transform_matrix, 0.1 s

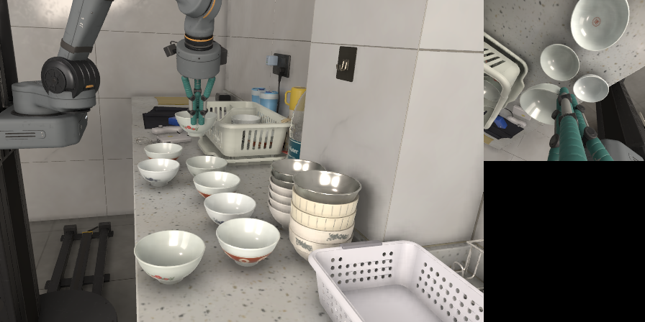R 460 -196 186, 5 36 -93, -11 -92 -37, 6. Camera 301 -1156 394, 27 91 -31, 96 -27 5
matrix: 0.992 -0.112 0.053 0.460 -0.123 -0.924 0.362 -0.196 0.008 -0.366 -0.931 0.186; gripper: 0.006

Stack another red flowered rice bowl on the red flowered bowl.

matrix: 0.990 -0.129 0.058 0.487 -0.141 -0.917 0.373 -0.151 0.005 -0.377 -0.926 0.203; gripper: 0.000
